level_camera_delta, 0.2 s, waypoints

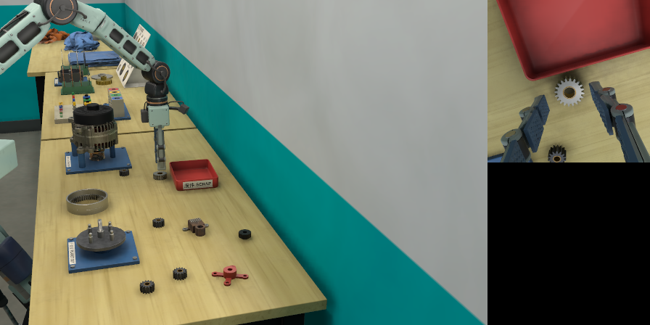R -258 645 1759, 1 100 0, 23 -1 -97, 58. Base. Camera 1486, 0 35 94, 100 -1 0

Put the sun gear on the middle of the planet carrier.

R499511500500491500500
